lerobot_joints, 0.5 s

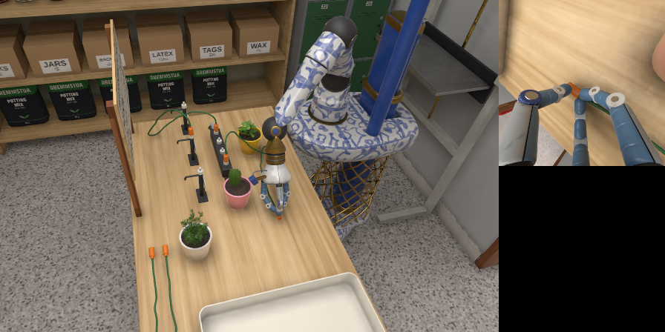R joints -55 34 -21 108 66 35 83, 419 404 26, 6 49 -87, -11 -86 -50, 13, tips 0 -26 146, 7 0 143, -9 2 144. Torso joints 494. Base. Camera 752 1067 953, -23 -66 -71, -96 28 5
{"j1.pos": -55.4, "j2.pos": 33.7, "j3.pos": -20.6, "j4.pos": 108.2, "j5.pos": 65.6, "j6.pos": 34.6, "j7.pos": 82.9, "grip.pos": 9, "thumb_x.pos": 0.0, "thumb_y.pos": -26.3, "thumb_z.pos": 146.2, "index_x.pos": 7.1, "index_y.pos": 0.2, "index_z.pos": 143.4, "middle_x.pos": -9.5, "middle_y.pos": 2.0, "middle_z.pos": 144.2, "t1.pos": 493.7, "forward.pos": 0.0, "left.pos": 0.0, "turn_left.pos": 0.0}

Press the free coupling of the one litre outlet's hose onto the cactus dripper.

{"j1.pos": -54.8, "j2.pos": 34.4, "j3.pos": -19.9, "j4.pos": 108.3, "j5.pos": 66.7, "j6.pos": 33.9, "j7.pos": 81.5, "grip.pos": 8, "thumb_x.pos": 0.0, "thumb_y.pos": -28.3, "thumb_z.pos": 146.2, "index_x.pos": 15.1, "index_y.pos": 5.2, "index_z.pos": 142.4, "middle_x.pos": -17.5, "middle_y.pos": 7.0, "middle_z.pos": 143.2, "t1.pos": 493.7, "forward.pos": 0.1, "left.pos": -0.1, "turn_left.pos": 0.0}
